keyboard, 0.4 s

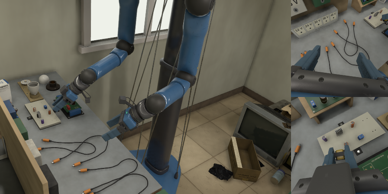R -350 831 1134, -67 71 -22, -31 0 95, 27. L -67 731 872, -77 64 -3, 7 13 99, 94. Base. Camera 901, 6 54 84, 99 -11 0

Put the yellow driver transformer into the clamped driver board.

R> d9 w49 e27 x4
